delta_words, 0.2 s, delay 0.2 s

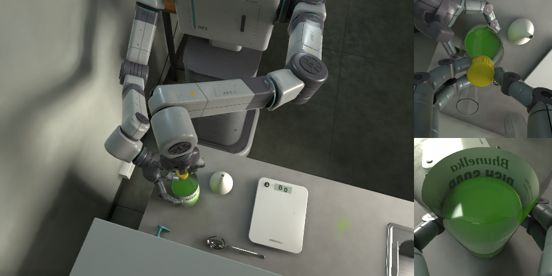R -65 904 252, 75 53 -40, -47 0 -88, 75, tips 0 -48 145, 12 44 147, -12 45 146. L -59 749 249, 0 100 0, 98 0 20, 22, tips 0 19 145, 12 -21 146, -12 -20 146. Camera 1007, 1 91 42, 100 -1 0

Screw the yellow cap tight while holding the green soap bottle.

R down 1 tipaway 0 close 14t500533494i500473495m500473496 L left 2 down 2 near 2 cw 44 close 15t500473486i500522492m500523491
